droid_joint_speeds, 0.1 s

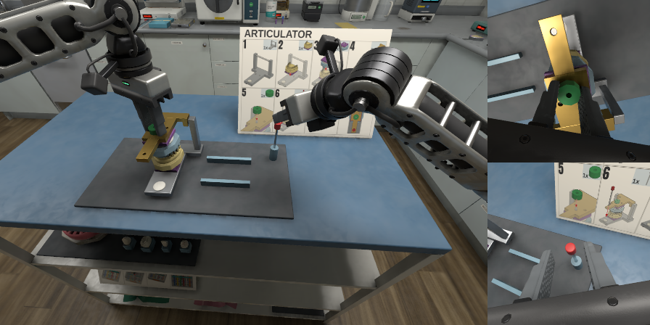R joints 62 33 -55 113 -134 75 35, 526 -46 163, 64 40 -66, 53 -85 0, 38. L joints 92 47 -81 94 -88 101 -158, 474 237 148, 0 0 -100, 42 91 0, 25. Torso joints 421. Base. Camera 121 8 416, 70 7 -71, 10 -100 0

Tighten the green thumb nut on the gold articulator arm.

[0.00, 0.00, 0.00, 0.00, 0.00, 0.00, 0.00, 0.65, 0.00, 0.00, 0.00, 0.00, 0.00, 0.00, 0.00, 0.64, 0.000, 0.000, 0.000, 0.00]
